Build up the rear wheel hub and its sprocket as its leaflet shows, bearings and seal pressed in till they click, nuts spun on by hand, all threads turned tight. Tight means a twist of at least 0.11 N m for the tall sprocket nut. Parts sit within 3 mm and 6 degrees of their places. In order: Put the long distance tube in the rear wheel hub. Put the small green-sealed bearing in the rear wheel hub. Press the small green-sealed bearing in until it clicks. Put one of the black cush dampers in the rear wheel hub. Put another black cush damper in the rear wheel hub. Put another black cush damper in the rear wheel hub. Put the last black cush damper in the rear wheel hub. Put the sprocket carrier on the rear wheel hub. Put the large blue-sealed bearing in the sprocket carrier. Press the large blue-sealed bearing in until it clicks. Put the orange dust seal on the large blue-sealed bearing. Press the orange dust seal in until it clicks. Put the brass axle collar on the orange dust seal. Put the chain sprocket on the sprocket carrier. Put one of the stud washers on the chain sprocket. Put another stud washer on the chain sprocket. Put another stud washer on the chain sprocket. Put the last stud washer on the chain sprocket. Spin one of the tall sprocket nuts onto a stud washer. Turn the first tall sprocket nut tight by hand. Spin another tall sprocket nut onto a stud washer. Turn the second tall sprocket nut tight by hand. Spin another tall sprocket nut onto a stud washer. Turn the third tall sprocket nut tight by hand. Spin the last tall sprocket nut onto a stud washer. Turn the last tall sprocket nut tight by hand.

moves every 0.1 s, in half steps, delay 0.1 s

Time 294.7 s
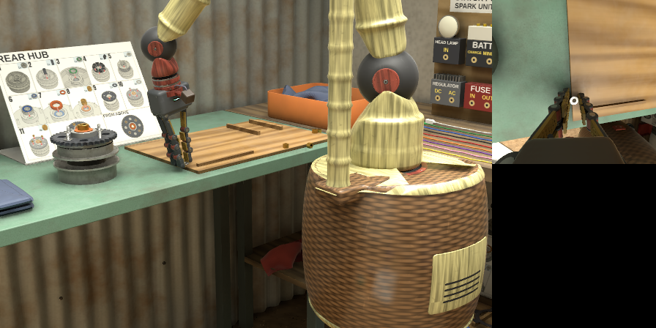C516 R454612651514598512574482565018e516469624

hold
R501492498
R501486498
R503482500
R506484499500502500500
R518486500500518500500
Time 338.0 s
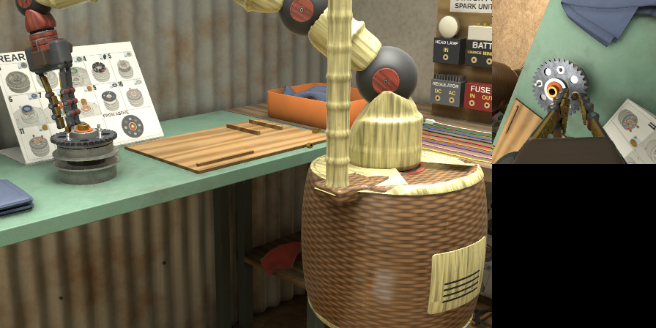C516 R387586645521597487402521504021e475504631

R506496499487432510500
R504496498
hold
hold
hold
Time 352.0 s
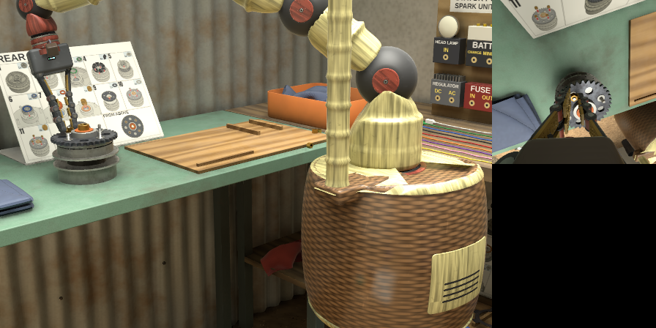C516 R388588645520597487595483526014e475503631

R503496500524612486506
R503494500524612486500
R503494500524612486500
R503494500524612486500
R503494500524612486500
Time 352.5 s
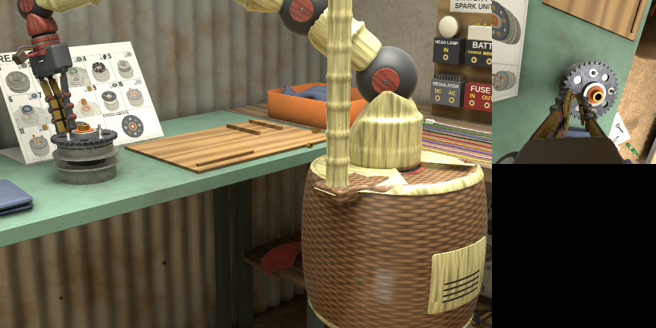C516 R388588645520597487569477431014e476503631

R503494500526612485500
R503494500526610485500
R503494500519580490500
R503496500508538496500
hold
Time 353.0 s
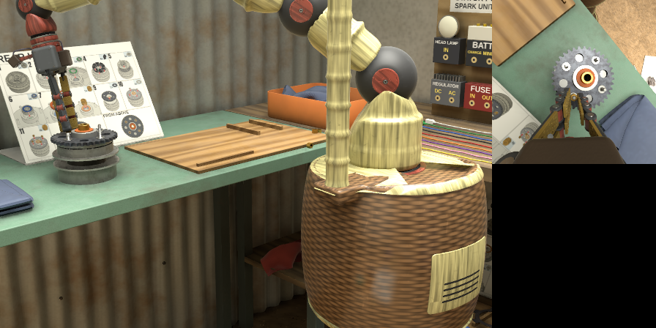C516 R387588645520597488499488401014e475503631

hold
R504496501500500500510
R504496501500500500507
hold
hold
hold
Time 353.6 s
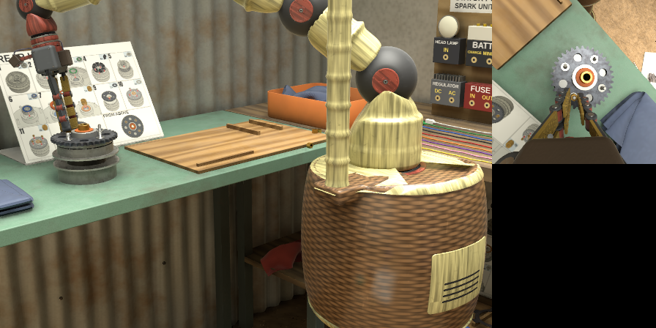C516 R387588645520597487498487401020e475503631

R504496498
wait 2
R504496498
R504496498500498500500
R504492498493470505500
R504488498485432508500
R504486501480404512500
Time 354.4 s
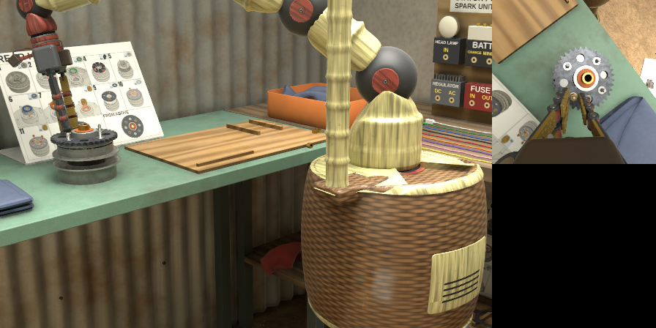C516 R387587645520597487513485402021e475503631

R503490500480396512500
R503492500479394513500
R504494498477394512500
R504496498477394512500
R504496498478394511500
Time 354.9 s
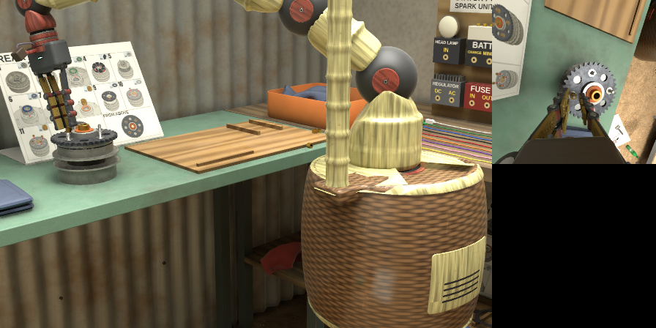C516 R387586645521597489591476465021e475503630

R504496498478394511500
R504496498478396511500
R506498499478396511500
R504500501477394509500
R503502500477394509500
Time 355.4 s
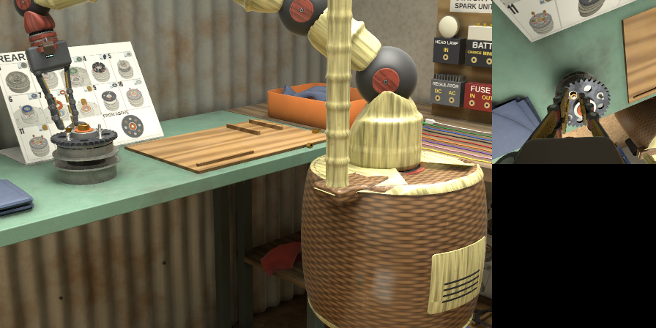C516 R388586645522597490581488558021e475503630

R503504500477394509500
R504504498477394509500
R504500498477396509488
R504498498484424507500
R504498498492466504500
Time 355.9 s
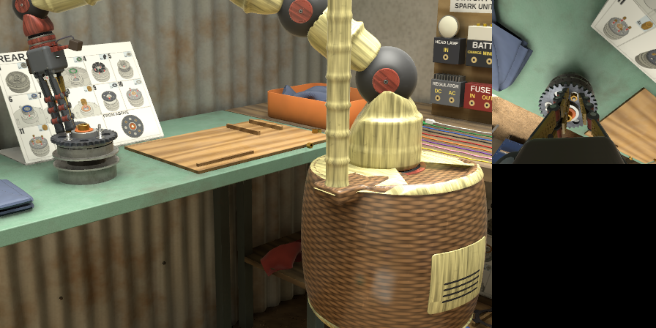C516 R387588645522597491507507599021e474504629

R506498499
R504498501500500500500
hold
hold
hold
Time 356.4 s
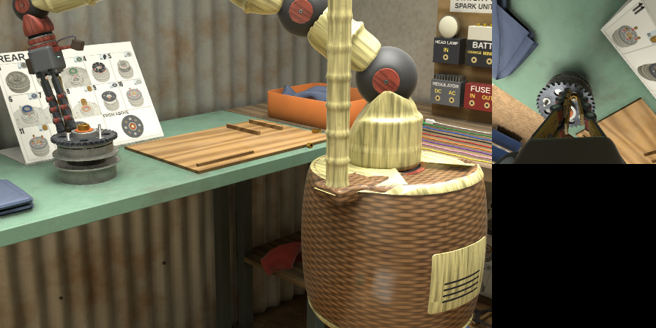C516 R387588645522597491504508600013e474504629

hold
R503496500503512500490
R503496500507530498500
R503496500510542498500
R504496498511544496500
R504496498511544496500
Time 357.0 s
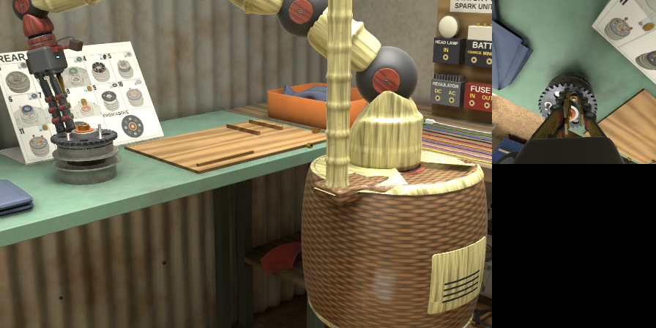C516 R387588645522597491525503597013e474504630

R504496498511544496500
R504496498511544496500
R504496498511544496500
R504496498510532498500
hold
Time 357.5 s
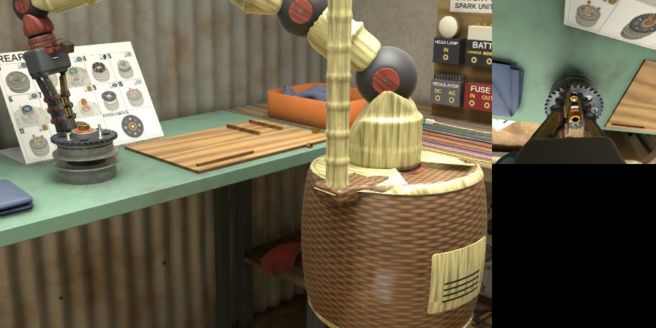C516 R387588645522597491560494580013e474504629

hold
R504496498500500500510
R504496498500500500508
hold
hold
hold
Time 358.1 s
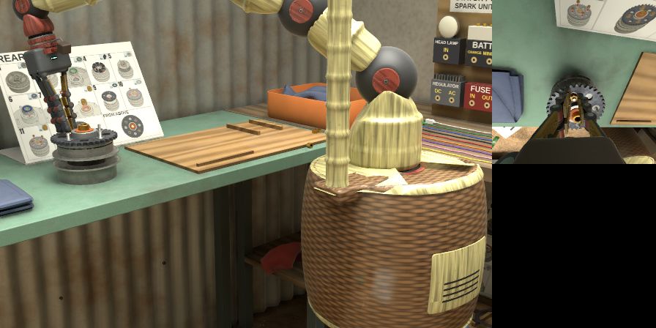C516 R387588645522597491563493578019e475504629

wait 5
R504498501
hold
hold
R504494501497500503500
R506490502493500505500
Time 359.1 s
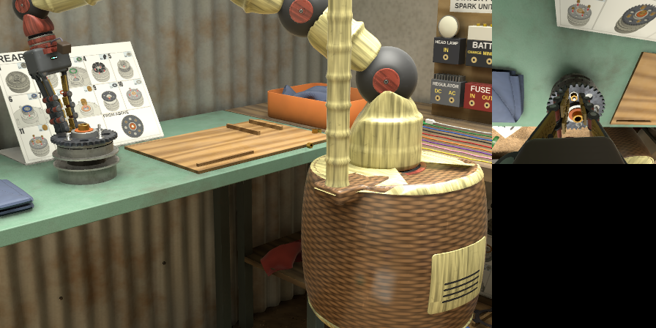C516 R387588645522597491562494578021e475504630

R506488502492502506500
R506490499492502506500
R504498498492502506500
R504504501492502506500
R504502501492502506500
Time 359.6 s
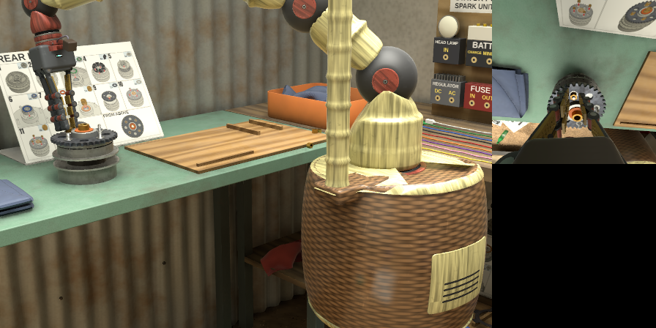C516 R388587645516597484564502577021e478500632

R504498501492502506487
hold
hold
hold
hold
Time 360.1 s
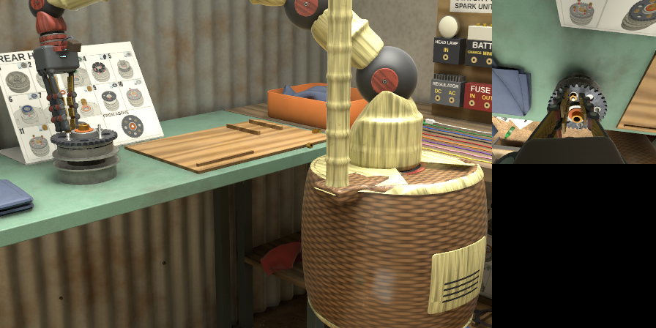C516 R388588645514597480564507576019e479499633

hold
hold
hold
R504496498500502500500
R504496498503520497500
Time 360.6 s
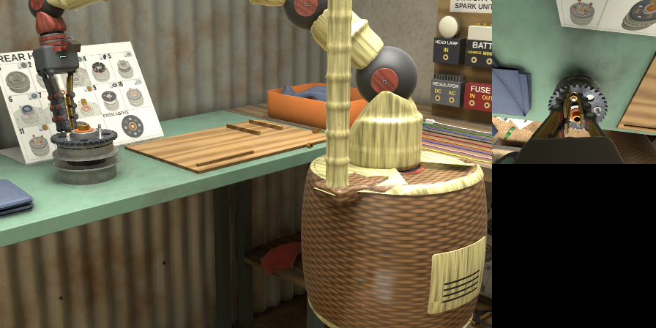C516 R388588645513597480564507576013e479499633

R504496498506538492500
R504496501508548491500
R503496500506550489500
R503496500506550489500
R503496500508548491500
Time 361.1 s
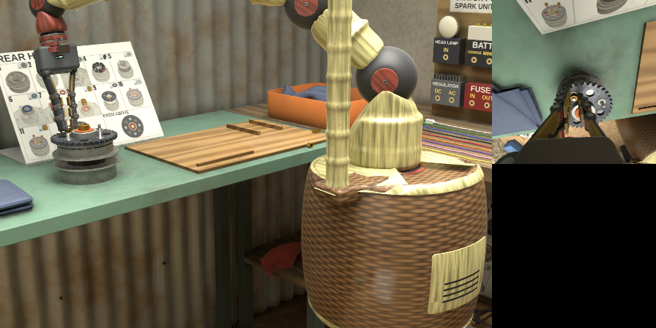C516 R388588645513597480589497545013e479499633

R504496498505530494500
hold
hold
hold
hold
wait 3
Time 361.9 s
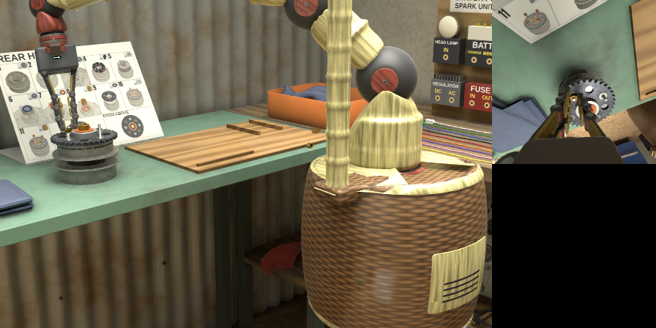C516 R388588645513597480594494533013e479499633

R504496498500500500510
R504496498500500500508
hold
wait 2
R503496500
hold
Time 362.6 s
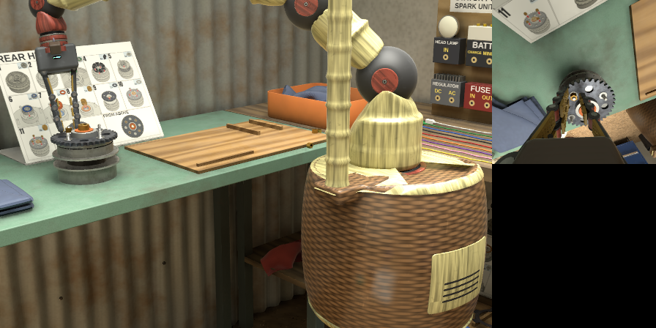C516 R388588645513597480594494533021e479499633

hold
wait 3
R504492498499472504500
R504488498496442507500
R503488497494428508500
R501494498494428508500
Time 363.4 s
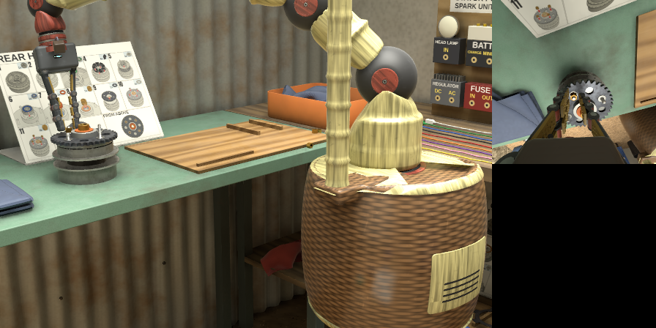C516 R388587645515597482583498556021e478500632

R501500498492430506500
R504504498492430506500
R506502499492430506500
R504500498491434505491
R504498498495458503500
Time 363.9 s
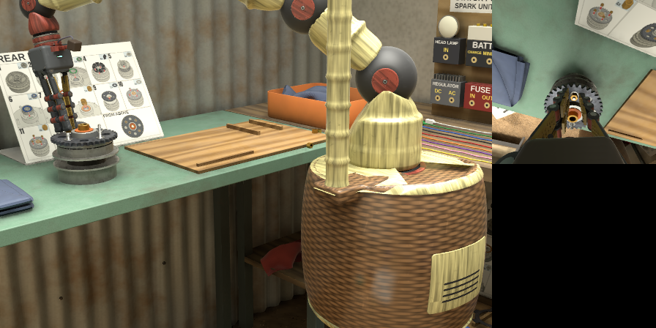C516 R388588645519597487533506594021e476503631

R503498500499484502500
R504496501500498500500
hold
R504496498
R504496498500500500497
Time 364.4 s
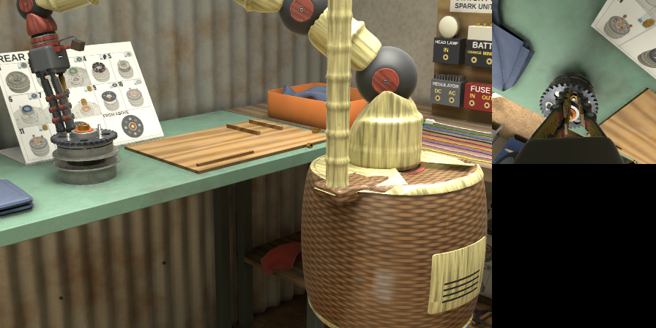C516 R388588645521597487521508597014e475503631

hold
R504496498503508500500
R504496498509544495500
R504496498519586490500
R504496498523608488500
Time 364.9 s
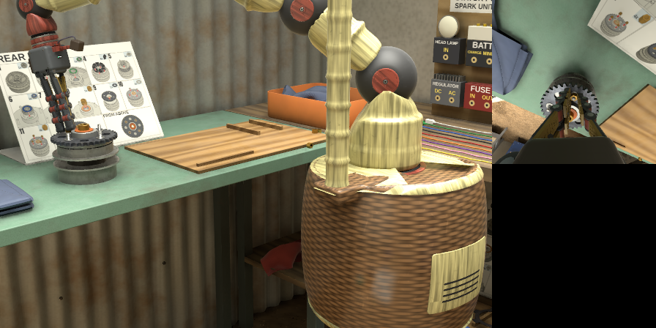C516 R388588645520597487540503591014e475503631

R504496498524612486500
R504496498524612486500
R504496498523612485500
R504496498524614486500
R504496498524614486500
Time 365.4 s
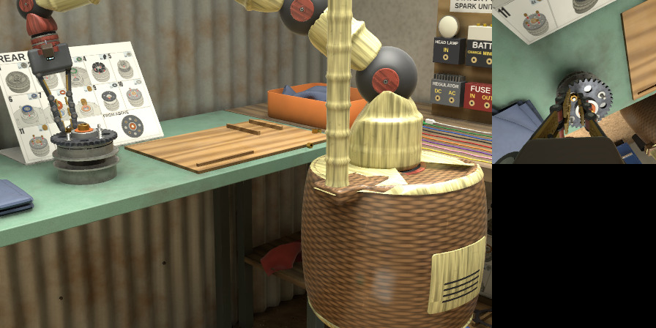C516 R388588645520597487597482514014e476503631

R506496499524612486505
R504496501523612485500
R503498500523614485500
R503498500526614485500
R503498500526612485500
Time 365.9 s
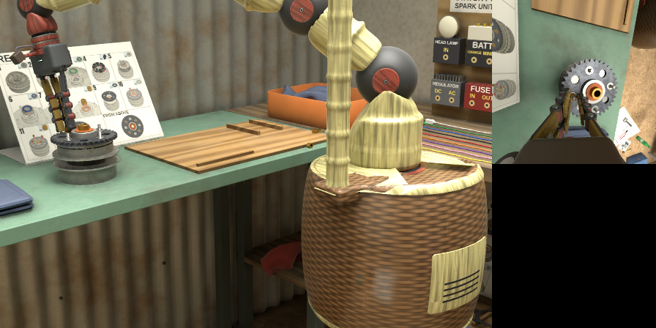C516 R388587645520597487558477422014e475503631

R506498499524604486500
R506498499515568492500
R506498499507528498508
R504498501500506500507
R504498501500500500500
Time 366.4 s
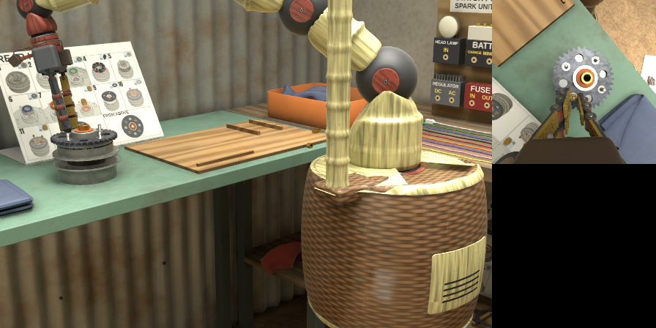C516 R388588645520597487502487401013e476503631

hold
hold
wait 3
R504498501500500500510
R504498501500500500507
hold
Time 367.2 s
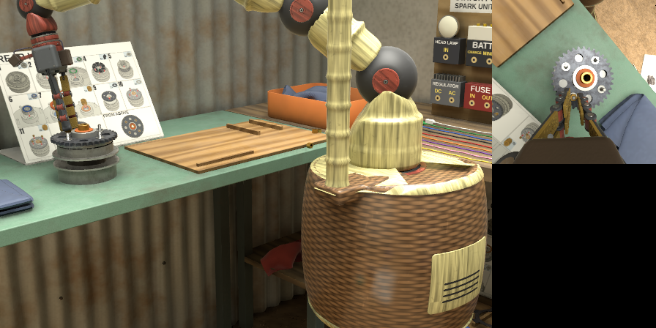C516 R388588645520597487501487401013e475503631

hold
R504496498
hold
hold
hold
